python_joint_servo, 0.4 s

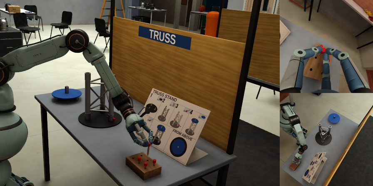R joints 39 54 89 -95 46 -123, 345 -570 846, -18 -85 -49, -98 21 -1, 6, tips 0 -22 146, 5 2 147, -5 2 147. Torso joints 258. Base. Camera -548 -1309 1484, 70 63 -33, 68 -73 6
arm.servo_j([0.687, 0.944, 1.560, -1.660, 0.811, -2.149])
arm.gripper.move(0.006)
arm.move_thumb(0.000, -0.022, 0.146)
arm.move_index(0.005, 0.002, 0.147)
arm.move_middle(-0.005, 0.002, 0.147)
torso.move(0.258)
base.move(0.000, 0.000, 0.000)

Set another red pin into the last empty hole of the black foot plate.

arm.servo_j([0.610, 0.863, 1.738, -1.667, 0.796, -1.898])
arm.gripper.move(0.012)
arm.move_thumb(0.000, -0.008, 0.140)
arm.move_index(-0.015, -0.008, 0.132)
arm.move_middle(0.015, -0.009, 0.132)
